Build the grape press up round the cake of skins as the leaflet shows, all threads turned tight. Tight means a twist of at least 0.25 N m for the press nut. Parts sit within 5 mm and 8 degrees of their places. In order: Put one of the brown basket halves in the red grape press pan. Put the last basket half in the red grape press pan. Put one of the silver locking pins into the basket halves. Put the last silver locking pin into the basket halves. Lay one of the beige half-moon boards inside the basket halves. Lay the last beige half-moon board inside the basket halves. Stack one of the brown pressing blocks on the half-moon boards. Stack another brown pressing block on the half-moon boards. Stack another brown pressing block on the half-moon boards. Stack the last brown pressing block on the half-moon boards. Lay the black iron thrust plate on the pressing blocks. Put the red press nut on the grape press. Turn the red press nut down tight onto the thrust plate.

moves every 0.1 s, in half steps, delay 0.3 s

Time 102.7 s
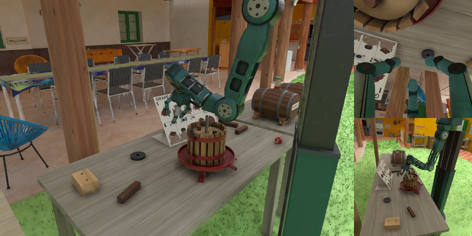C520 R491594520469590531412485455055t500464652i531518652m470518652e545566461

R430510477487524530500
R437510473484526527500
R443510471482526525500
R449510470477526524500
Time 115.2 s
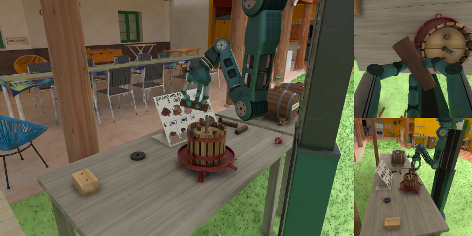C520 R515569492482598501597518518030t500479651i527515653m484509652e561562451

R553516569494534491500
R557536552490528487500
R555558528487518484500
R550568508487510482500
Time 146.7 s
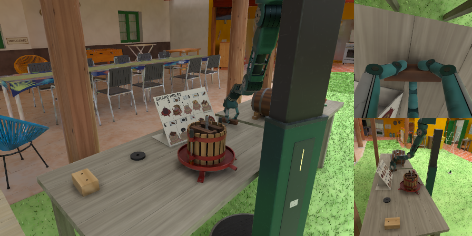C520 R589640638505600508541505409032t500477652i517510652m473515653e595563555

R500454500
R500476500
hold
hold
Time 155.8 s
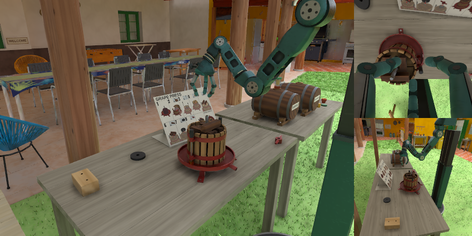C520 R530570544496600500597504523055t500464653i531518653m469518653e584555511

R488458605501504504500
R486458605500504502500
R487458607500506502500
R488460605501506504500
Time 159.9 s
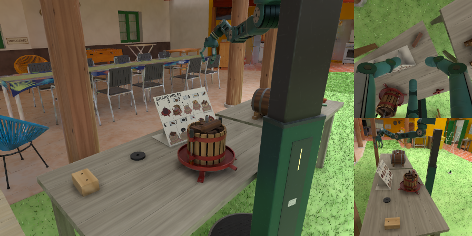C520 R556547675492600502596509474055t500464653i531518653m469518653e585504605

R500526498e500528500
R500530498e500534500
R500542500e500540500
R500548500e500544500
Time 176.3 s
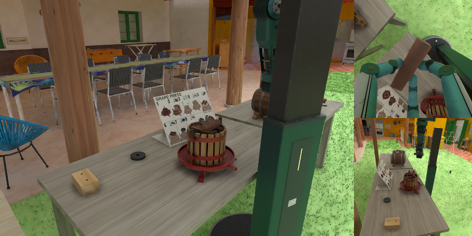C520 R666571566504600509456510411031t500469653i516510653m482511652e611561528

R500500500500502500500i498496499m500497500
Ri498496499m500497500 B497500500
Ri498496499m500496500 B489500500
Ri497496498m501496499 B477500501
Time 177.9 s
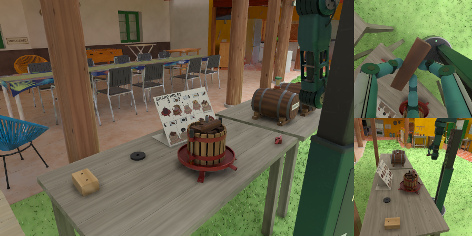C520 R689571514504600509456510411031t500469653i516510653m482511652e632561479

Ri498496498m500497499 B486500500
Ri498496498m500497499 B496500503
Ri498496499m500497500 B500500508
Ri498496499m500497500 B501500517
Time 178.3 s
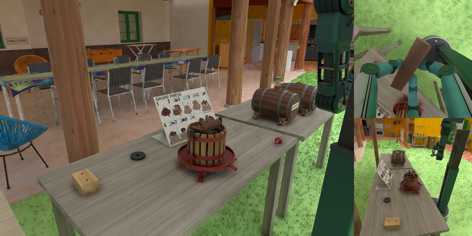C520 R695571501504599509456510411031t500469653i516509652m482510652e639561464

Ri498496499m500496500 B500500526
Ri497496499m501496499 B500500535
R500498498i498496499m501496499 B500500543
Ri498496499m500496499 B500500552
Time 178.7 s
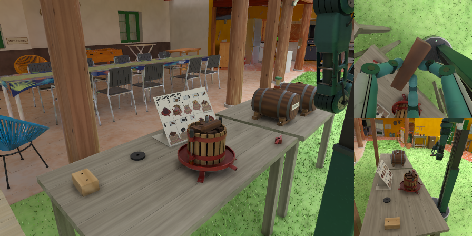C520 R694571503504600509458510410031t500469653i517510652m482511652e639561463

R498500502500498500500i497496498m500497499 B500500558
R498500502i497496498m500497499 B500500565
Ri497496498m500497499 B500500570
Ri498496498m500496499 B500500575
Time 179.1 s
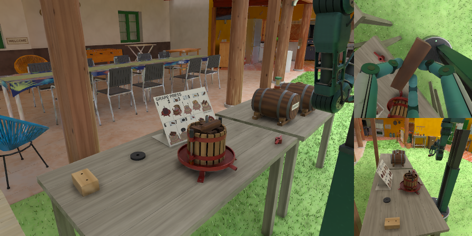C520 R684571510503600509471510405031t500469653i517510653m482510652e636561464

Ri498496498m500496499 B500500580
Ri498496499m500497500 B500500583
R498500500i498496499m500497500 B500500587
Ri498496499m500497500 B500500588
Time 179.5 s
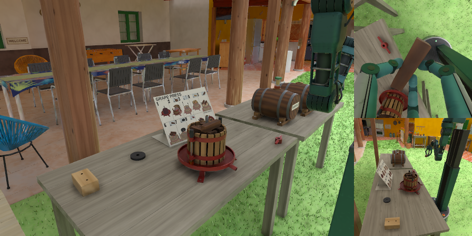C520 R668571520501600510491510401031t500469653i516509652m482510651e631561465

Ri497496498m501496499 B500500589
Ri497496498m501496499 B500500588
Ri498496498m500496499 B500500588
Ri498496499m500497499 B500500585
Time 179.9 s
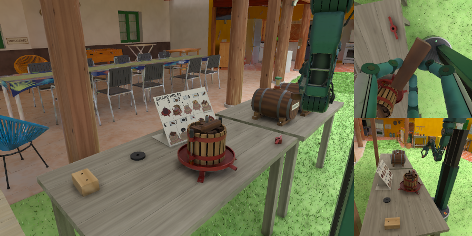C520 R647571526498600510516510402031t500469653i517510652m482511652e625561464

Ri498496499m500497499 B499500583
Ri498496499m500497500 B499500579
Ri497496498m500497499 B500500574
Ri497496498m500496499 B500500569
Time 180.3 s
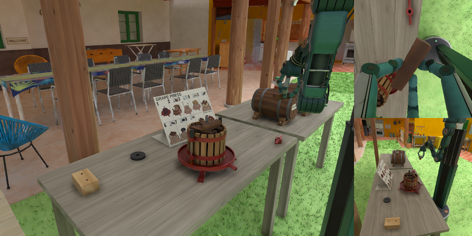C520 R625571528496600509539510408031t500469653i517510652m482511652e619561461

Ri498496498m500496499 B500500563
Ri498496499m500497500 B500500557
Ri498496499m500497500 B500500549
Ri498496499m500496500 B500500541
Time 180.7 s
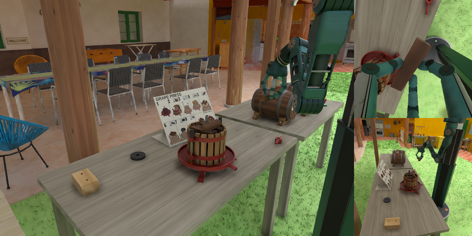C520 R609571525494600508555510417031t500469653i516509652m482511651e614561458

Ri498496498m501496499 B500500533
R502500502i498496498m501496499 B500500525
Ri498496499m500496499 B500500516
R502498502500502500500i498496499m500497499
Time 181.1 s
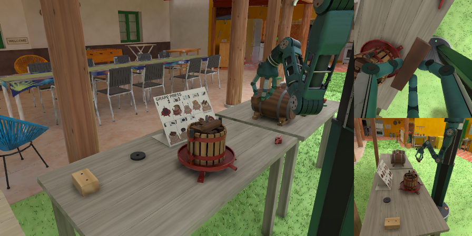C520 R596571520493600507568510427031t500469653i517510652m482511652e612561455

Ri498496499m500497499 B506500502
Ri497496498m500497499 B517500500
Ri497496498m500497499 B531500499
Ri498496498m500497499 B544500499
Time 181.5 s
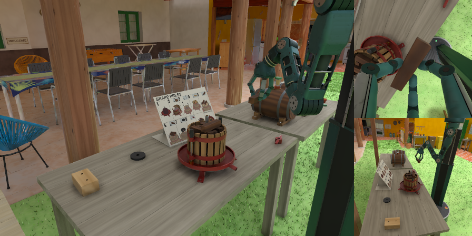C520 R593571519493600507570510429031t500469653i517510652m482510652e611561455

Ri498496499m500497500 B555500499
Ri498496499m500497500 B562500500
Ri498496499m500496500 B566500500
Ri497496498m501496499 B566500500
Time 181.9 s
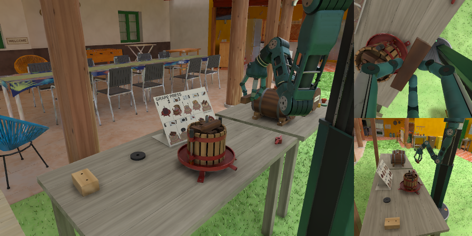C520 R580571518492599507570510429031t500469653i516509652m482511651e600561454

Ri498496498m500496499 B564500500
Ri498496498m500497499 B559500500
Ri498496499m500497500 B551500500
R502500500i498496499m500497500 B540500500
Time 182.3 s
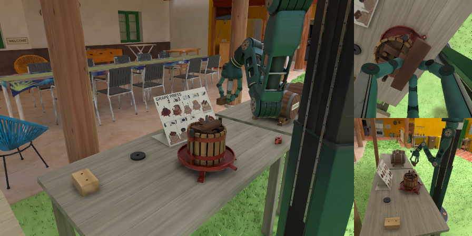C520 R553571515493600507570510429031t500469653i516509652m482510652e574561451

Ri498496499m500496500 B527500500
Ri498496499m501496499 B513500500
Ri498496499m501496499
Ri497496499m500496499
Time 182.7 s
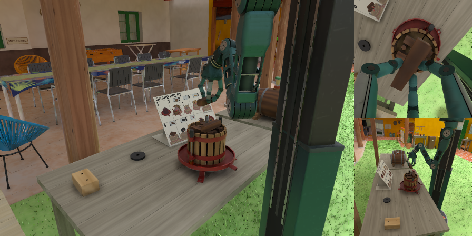C520 R532571514494600507570509429031t500469653i517510652m482511652e553561449

Ri497496498m500497499
Ri497496498m500497499
Ri498496498m500497499
Ri498496498m500496499
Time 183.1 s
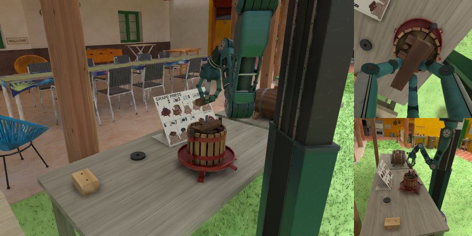C520 R532571514493600507570510429031t500469653i516509653m482510652e550561449

Ri498496498m500496499
Ri498496499m500497500
Ri498496499m500497500
Ri498496499m500496500
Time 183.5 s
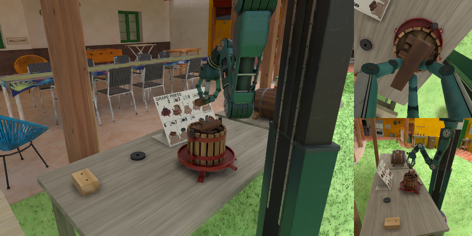C520 R531571513493600507570510429031t500469653i516509652m482510651e550561449

R496504501i498496499m501496499
R490516502i498496499m501496499
R486534504i497496499m500496499
R485552504i497496498m500497499
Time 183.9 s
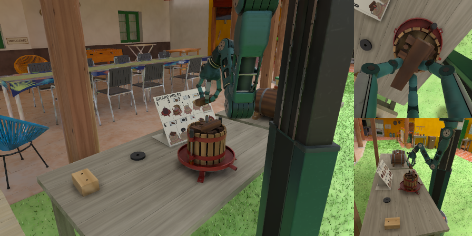C520 R532571514493600507570510429031t500469653i517510652m482511652e550561449

R486562504i497496498m500497499
R488564502i498496498m500497499
R492558501i498496498m500496499
R496546501i498496498m500496499
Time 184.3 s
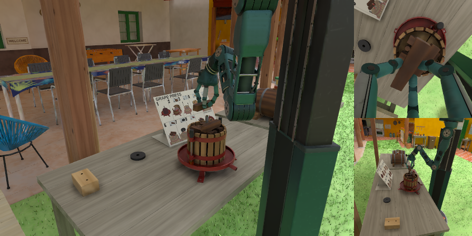C520 R529579514493600506570509429031t500469653i516509653m482511652e549561445

R500530500i498496499m500497500
R500514500i498496499m500497500
Ri498496499m500497500
Ri498496498m501496499
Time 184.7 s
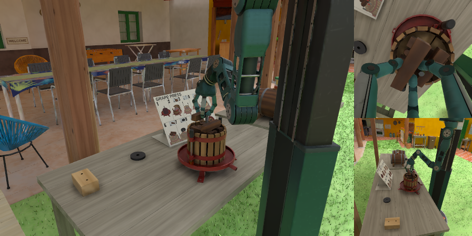C520 R528590515493600506570509429031t500469653i516509652m482510651e549562439

Ri498496499m501496499
Ri498496499m500496499
Ri498496499m500497499
R500498500i497496498m500497499
Ri497496498m500497499
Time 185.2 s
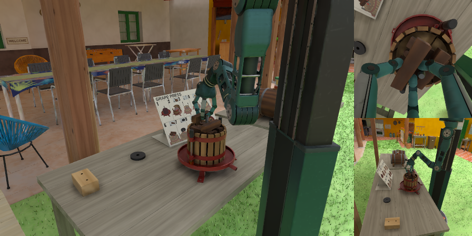C520 R528591515493600507570510429031t500469653i516509652m482510652e550562438

R500498500i498496498m500497499
Ri498496498m500496499
Ri498496499m500497500
Ri498496499m500497500
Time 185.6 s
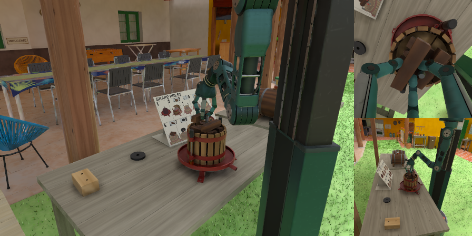C520 R528591515493600507570510429031t500469653i516509652m482511651e550562438

R504510499500502500500i498496499m500497500
R506522497500504500500i498496498m501496499
R505532495500504500500i498496498m501496499
R502532498i498496498m500496499
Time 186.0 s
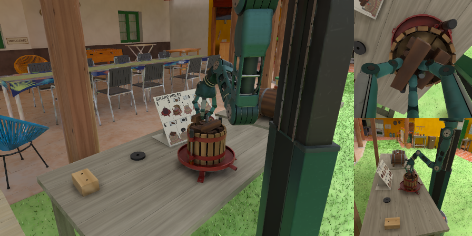C520 R528591515493600507570510429031t500469653i517510652m482511652e550562438

R500526500i498496499m500497500
R500520500i498496499m500497499
R500512500i498496499m500496499
Ri498496499m500496499
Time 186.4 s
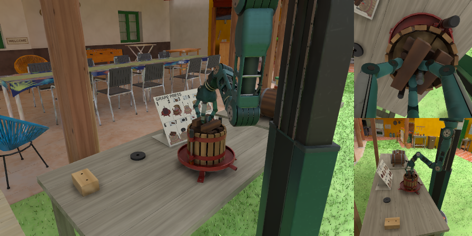C520 R528596514493600507568510428031t500469653i516509652m482510652e550562436

Ri498496499m500497500
Ri498496499m500497500
Rt500506498i498496499m500497500
Rt500503499i499499499m500499499
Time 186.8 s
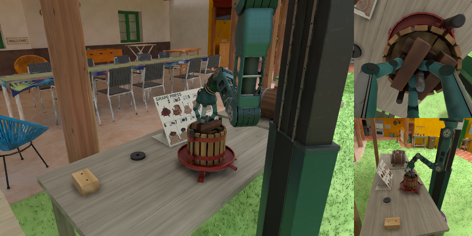C520 R528599515493600507568510428031t500469653i516510652m482510651e550562435

Rt500499500i501500500
Rt500499500i501501500m499501500
Rt500499500i502501500m498501500
Rt500499500
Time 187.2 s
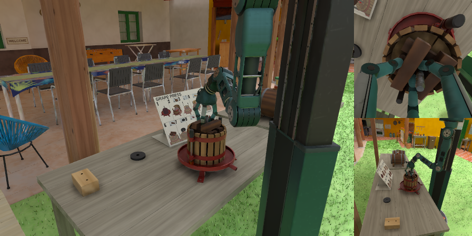C520 R528599514493600507568510428031t500469653i517510653m482511652e550562435

Rm498501500
R500498500t500496500i507504500m493504501
R500494500t500497499i509505500m493504501
R500488500t500499499i508505500
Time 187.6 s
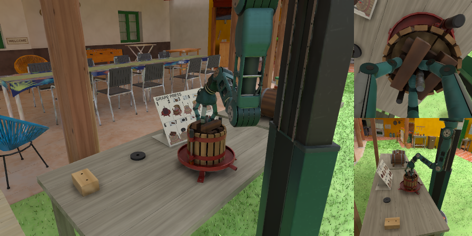C520 R528599515493600507568510428035t500467653i518510652m480511651e550562435

R500486500t500502499m497502500
R500490500t500504500
hold
hold
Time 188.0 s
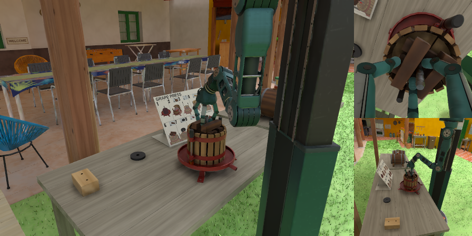C520 R528598514493600507568510428047t500464652i526515652m474515652e550562435

hold
R500490500
R500478498
R500464500
R494458501
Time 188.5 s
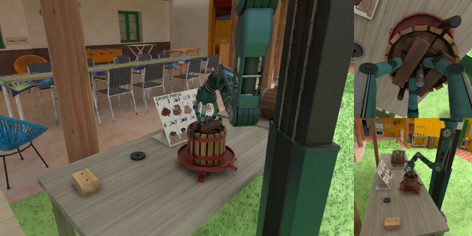C520 R528597514493600507568510428048t500467653i528516652m473516652e550562435

R473454506500496498500
R445458511499492496500t500497500i503502500m497502500
R418478519497490496500t500492500i508504500m492504500
R400504522498488498500t500487500i512507500m488507500
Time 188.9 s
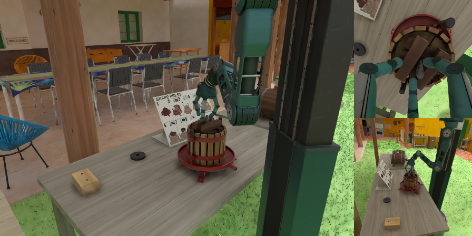C520 R528590514493599507568510428048t500468653i528516652m472516652e550562438

R392522523498486498500t500484500i514508500m486508500
R392528523500484498500t500483500i515509500m485509500
R394528523500484498500
R394528521498486498500
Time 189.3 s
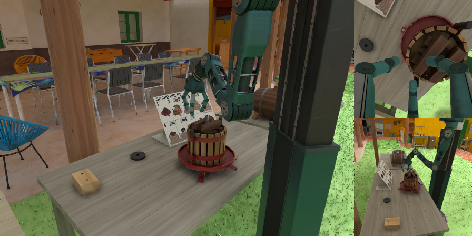C520 R513586518495600506573507432064t500460653i535520653m466520652e546561447

R392528523498486498500
R392530523498486498500
R394530523500486498500
R394530523500486500500
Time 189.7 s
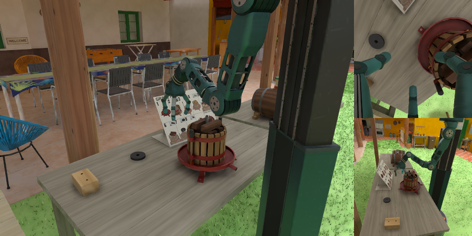C520 R494591522497600504580505440095t500444653i548528653m452528652e537558455

R394528523500484500500
R394528523498484500500
R402526522498486500500
R416524519500490500500
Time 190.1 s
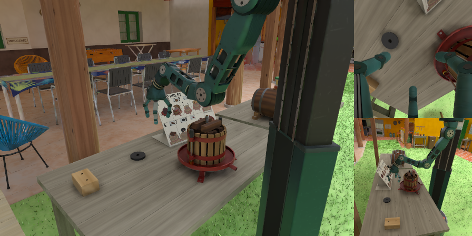C520 R470598527499600502586502449098t500443653i549529653m451528652e525551465

R438518516500492500500
R459512511
R481504505500498502500
hold
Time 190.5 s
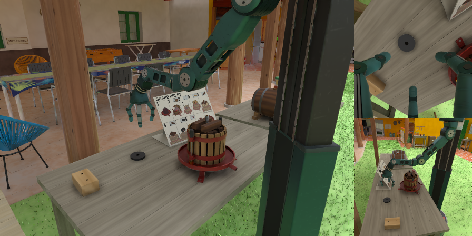C520 R450603531500600500590499457098t500443653i549529653m451528652e510539475

R502500502
hold
hold
R500508500e500506500
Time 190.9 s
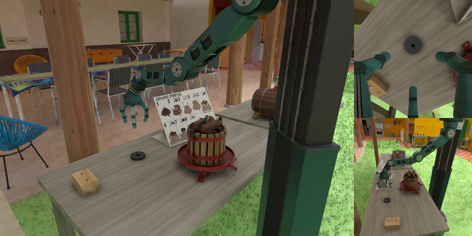C520 R444604532500600500591499459098t500443653i549529653m451528652e505532478

R500518500e500518500
R500532500e500534500
R500544500e498542500
R500556500e496540503
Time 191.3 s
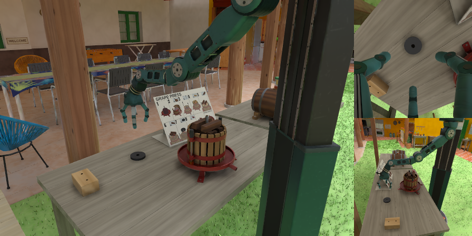C520 R444605532500600500591500459098t500443653i549529653m451528652e505532478

R498554500e496538503
R498546500e498542502
R500542500e500546500
R502544500e502546500
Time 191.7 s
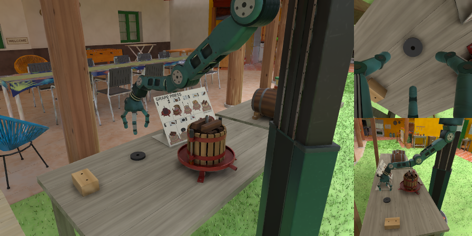C520 R444612532500600500591500459098t500443653i549529653m451528652e505540479

R502544500e500546500
R500542500e500544500
R500542500e500544500
R500542500e500542500
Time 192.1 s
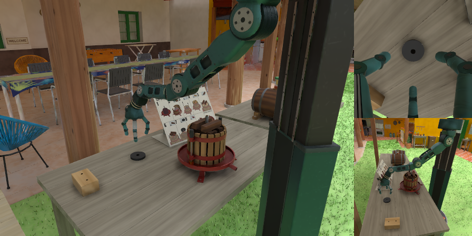C520 R444623532500600500591500459098t500443653i549529653m451528652e504548479

R500542500e500542500
R500542500e500542500
R500540500e500544500
R500536500e502546498
